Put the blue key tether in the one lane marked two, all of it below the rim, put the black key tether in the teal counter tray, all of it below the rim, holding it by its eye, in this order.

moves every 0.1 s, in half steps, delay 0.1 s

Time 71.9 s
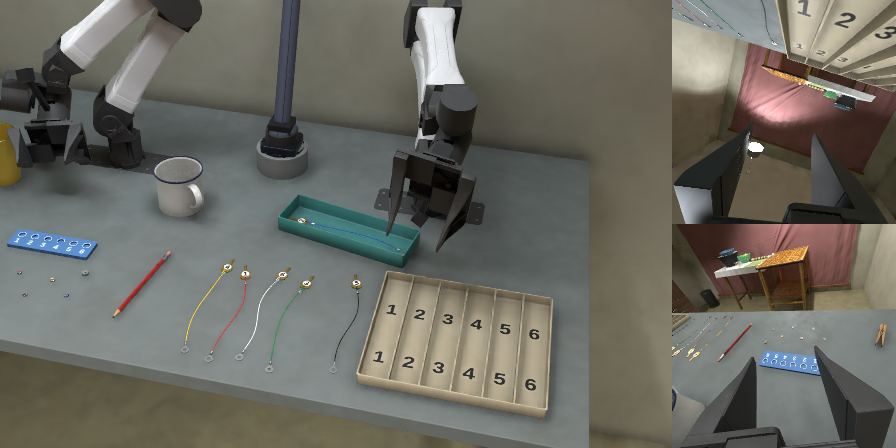C537 R379704556512537408401506489075 L532702502464525410593522469075

hold
L500502504502498500500
L499504510506494501491
L500506522512486499500
L499510534520478498491
L498514548528468499500
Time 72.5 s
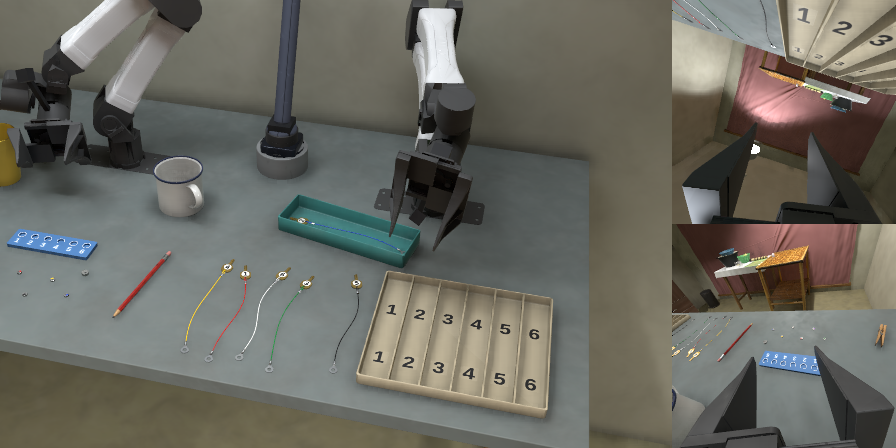C537 R379704556512537408401506489075 L532703504467528410593523473066

L495518560536460497491
L496522568540452498500
L497524574543450496490
L493522576542452498500
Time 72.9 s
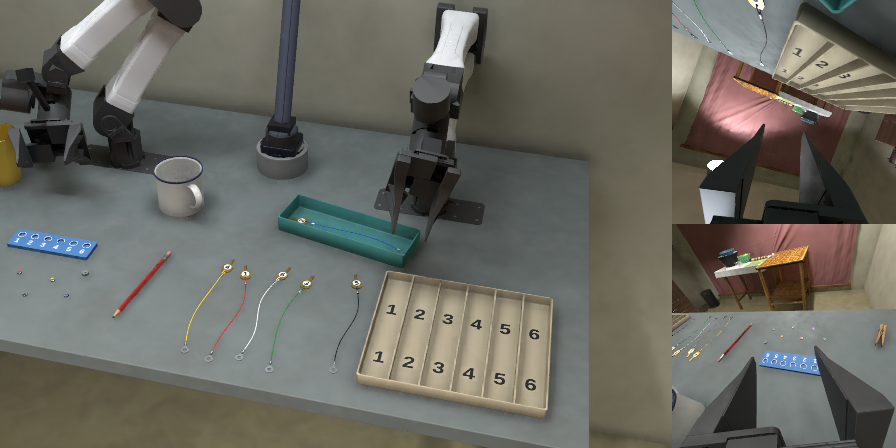C537 R379704556512537408401506489075 L532707514488547413597525499048

L501522572545446496491
L501522572543446494500
L497522576543448496492
L495526576541452496500
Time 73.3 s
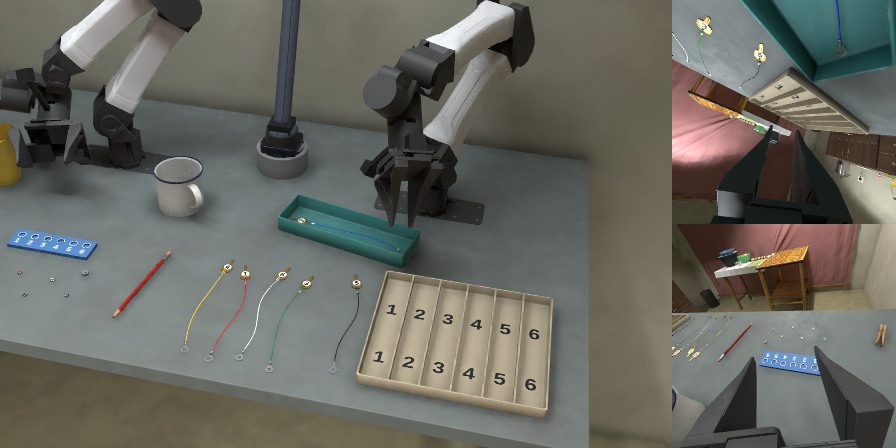C537 R379704556512537408401506489075 L531711526512568428593518533029

L493528572538454497496
L495530560534460499500
L494528548528468501500
L493524532518478502500
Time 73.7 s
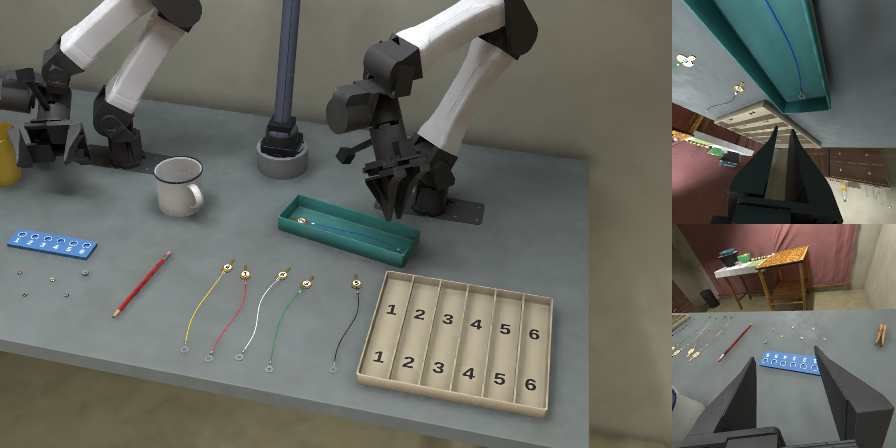C537 R379704556512537408401506489075 L531716539531581451581505559017

L492518517510486505500
L495512506
L498510504
L500508502
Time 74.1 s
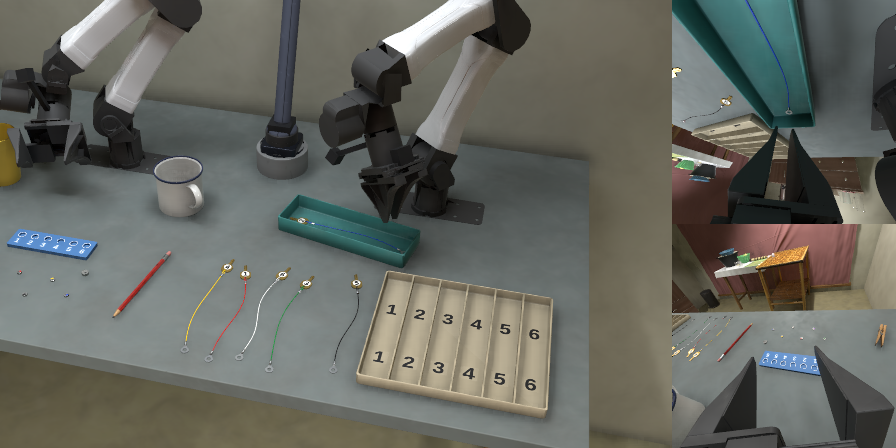C537 R379704556512537408401506489075 L530719542535585461574500567017

hold
hold
hold
L502508500
L504514496
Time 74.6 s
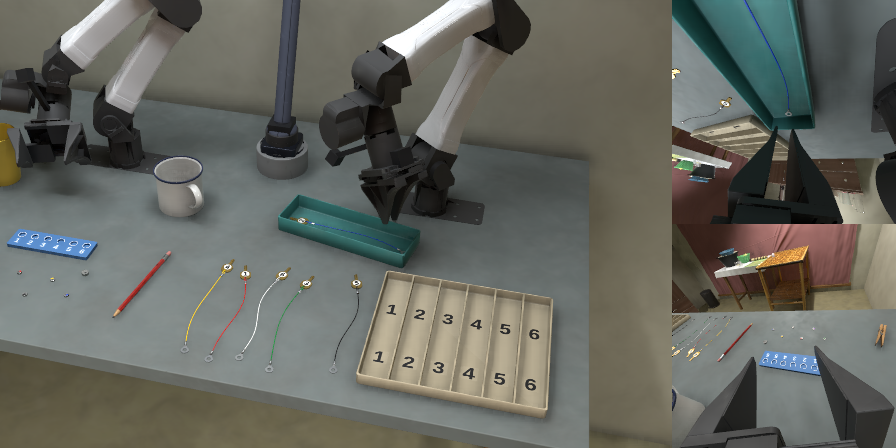C537 R379704556512537408401506489075 L530720542535585461574500567017

L511526493
L515534489
L521544488
L521548488
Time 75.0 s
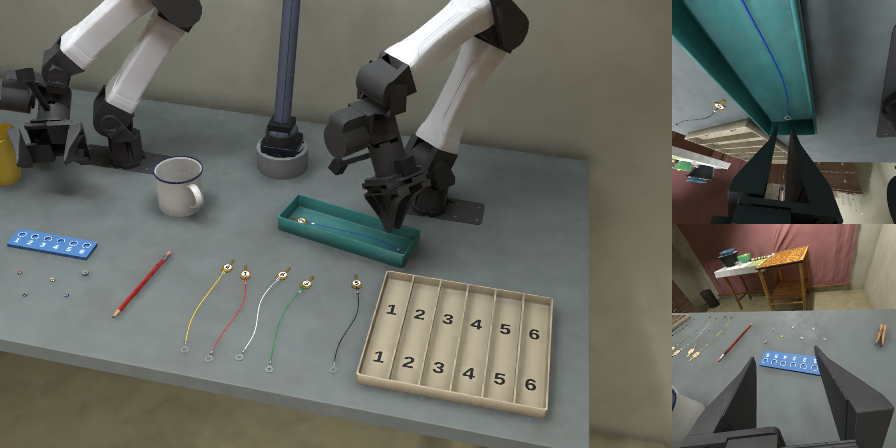C537 R379704556512537408401506489075 L532724541535585461574500567017

L519544490
L515536493
L510526497
L506516499
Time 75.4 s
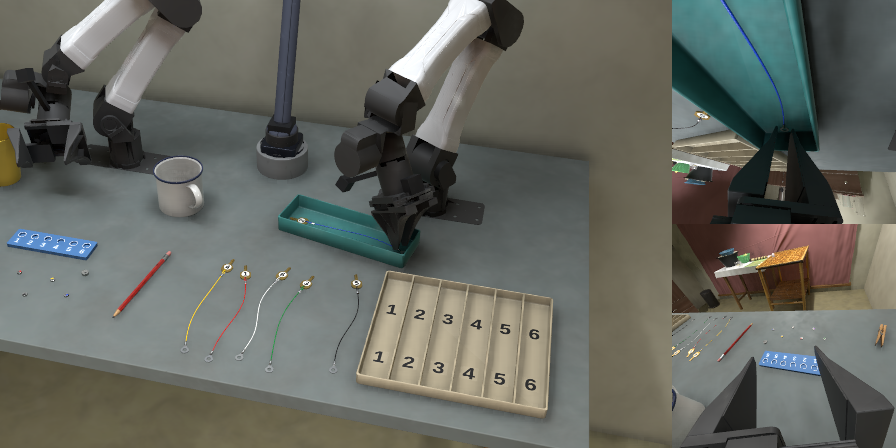C537 R379704556512537408401506489075 L535731539535585461574500567017

L502508500
hold
L502508502500500500483
hold
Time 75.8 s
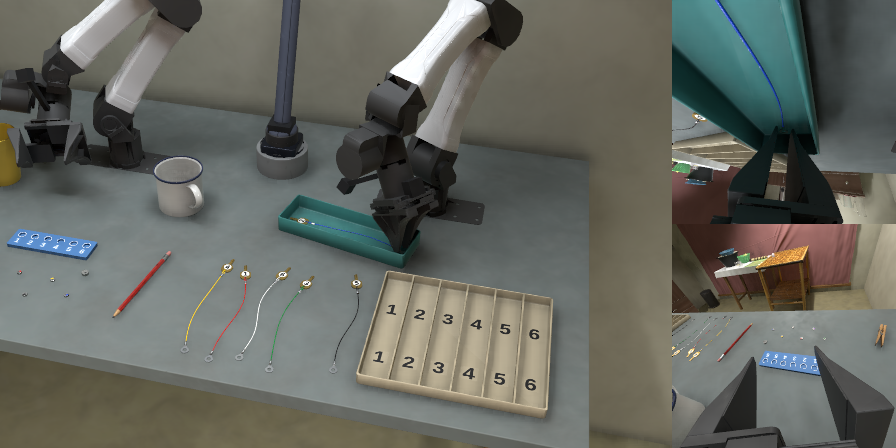C537 R379704556512537408401506489075 L535732539535585461574500567017

hold
L504510504502498500500
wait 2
L502502504
L502492504
L500474502502502500500
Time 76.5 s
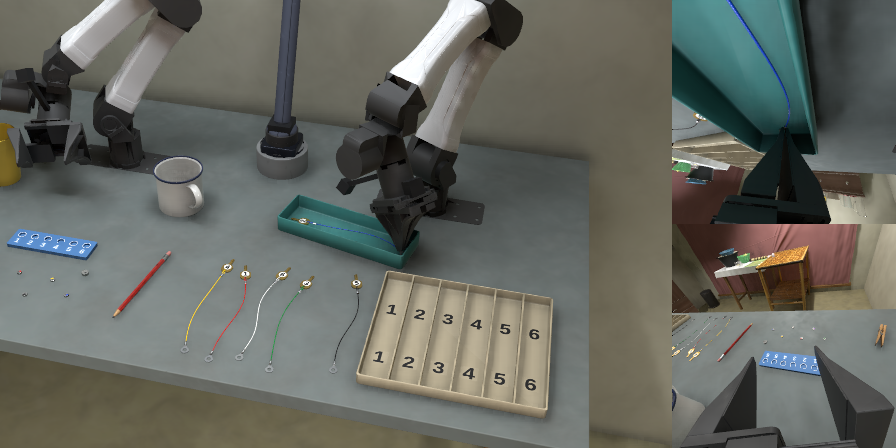C537 R379704556512537408401506489075 L535732538535585461574501567003

L494448499500506500500
L483420492496516498500
L475398490492524497500
L471380485491534493500
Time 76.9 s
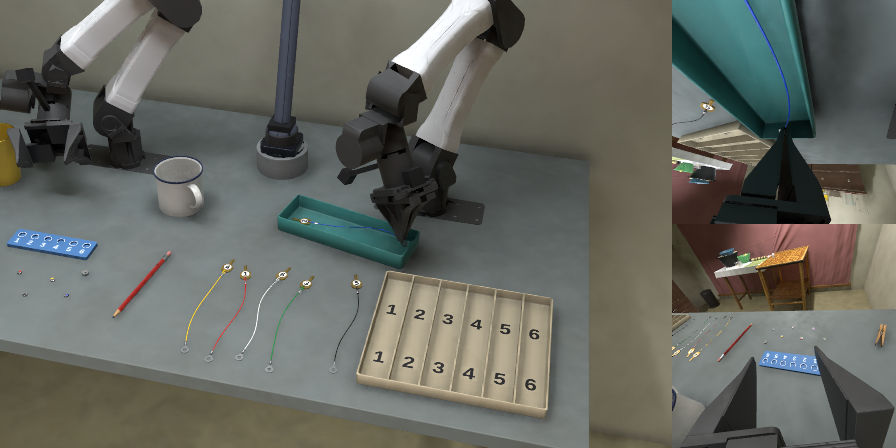C537 R379704556512537408401506489075 L535725539534585460577499564003

L469368483491542493500
L464362481491546493500
L458364478491550493500
L452372476493550493500
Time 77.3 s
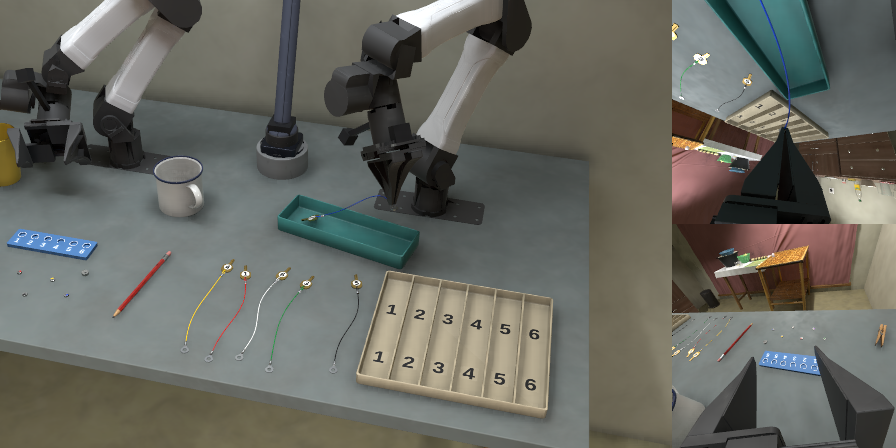C537 R379704556512537408401506489075 L529704536526582449589500545003

L452380472492550495500
L463394461492548497500
L477412448494546499500
L499438424498542500500
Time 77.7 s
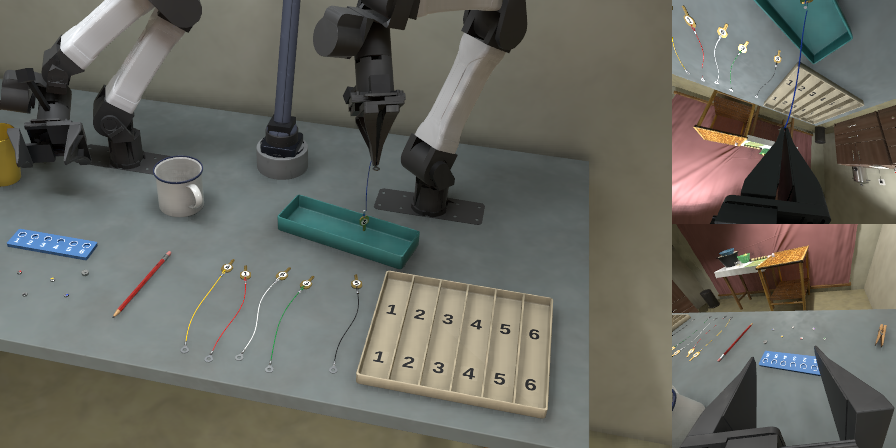C537 R379704556512537408401506489075 L521683532511579440598500518003

L519462401498536502500
L535478383500532502500
L546486374498530504500
L552490372498530504500
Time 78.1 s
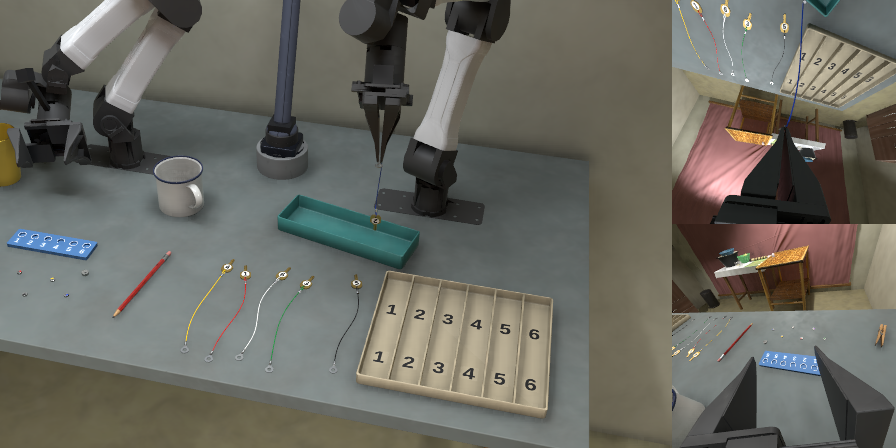C537 R379704556512537408401506489075 L522676517498580440600500496003

L557494377498530502500
L557496385500528502500
L554498396500524502500
L544500418498518502500
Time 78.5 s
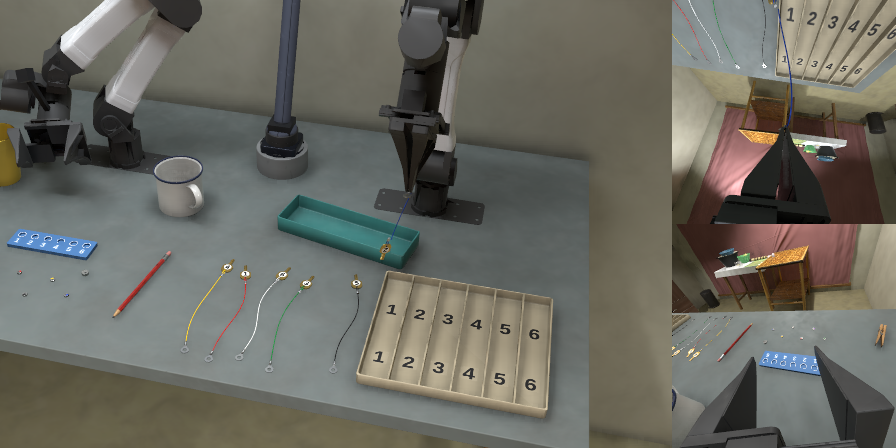C537 R379704556512537408401506489075 L531675497486580442598502480003

L532500439496512500500
L517498465498508500500
hold
L501496490
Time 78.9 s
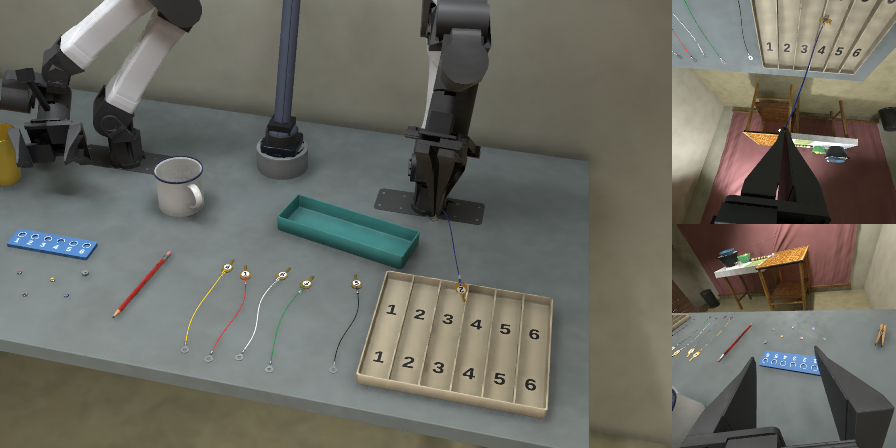C537 R379704556512537408401506489075 L537676487482581444596502472002

hold
hold
hold
hold
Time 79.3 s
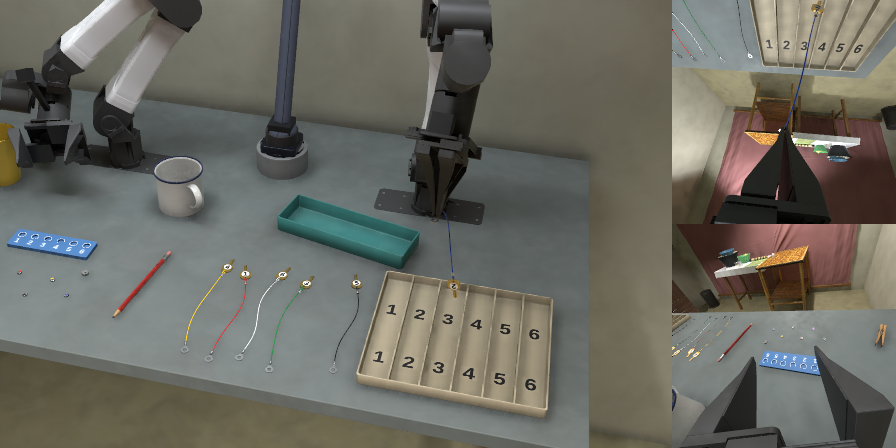C537 R379704556512537408401506489075 L537675486481581444596502471002

hold
hold
hold
hold
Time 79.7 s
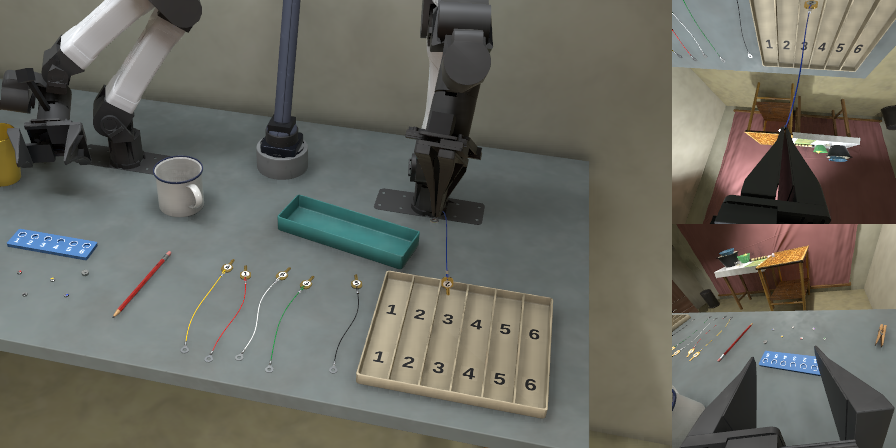C537 R379704556512537408401506489075 L537675486481581444596502471002

hold
hold
hold
hold
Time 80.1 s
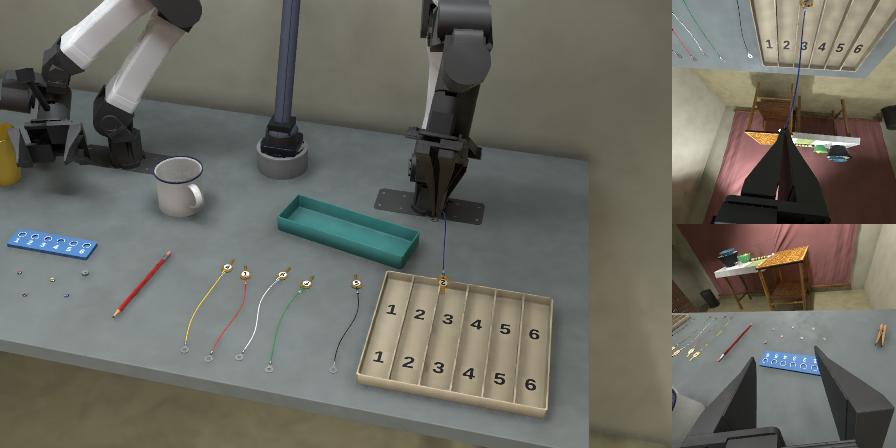C537 R379704556512537408401506489075 L537675486481581444596502471002

hold
hold
hold
hold
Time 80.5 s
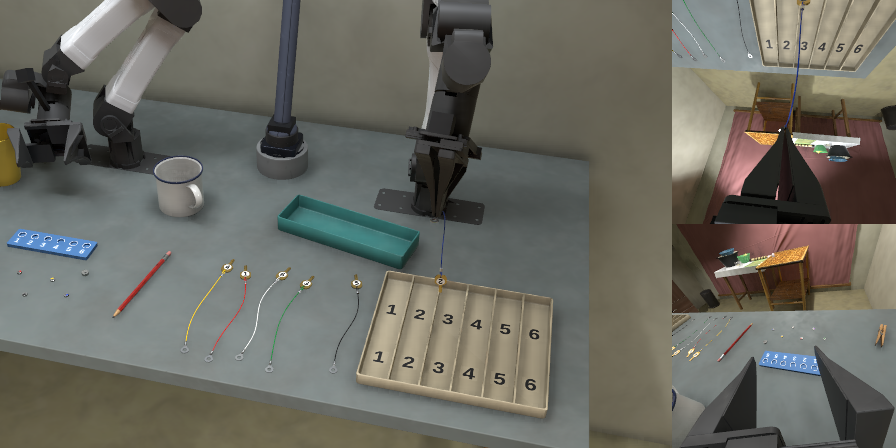C537 R379704556512537408401506489075 L537675486481581444596502471002

hold
hold
hold
hold
